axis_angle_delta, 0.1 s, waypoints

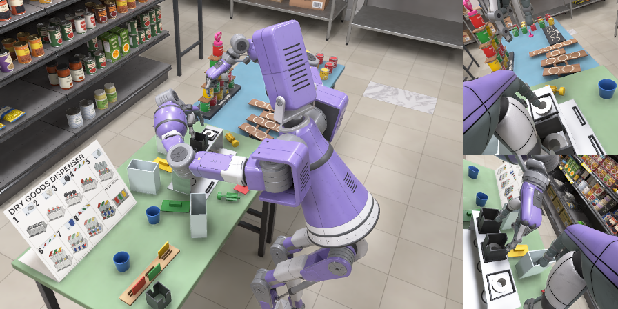R 518 -244 311, 0 0 -100, 64 77 0, 35, tips 15 12 124, 15 81 125, 6 44 74, -10 40 66. L 521 -91 216, -29 -4 -96, -14 99 0, 54, tips 15 1 124, 16 -92 125, 7 -44 68, -10 -41 61. Base. Camera -240 1123 1248, 34 -69 -63, -89 -46 3

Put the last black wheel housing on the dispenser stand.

right position: 0.0 0.1 -0.1; rotation: -0.84 -0.53 -0.07 0.1; gripper: 3.5; thumb: 0.0 -0.1 0.0; index: 0.0 0.0 0.0; middle: 0.0 0.0 0.0; ring: 0.0 0.0 -0.1
left position: 0.0 5.6 3.2; rotation: -0.01 -0.02 1.00 5.8; gripper: 5.5; thumb: 0.0 -0.1 0.0; index: -0.1 -0.2 0.0; middle: 0.0 0.0 0.5; ring: 0.0 0.0 0.4
base: 0.1 0.0 0.0
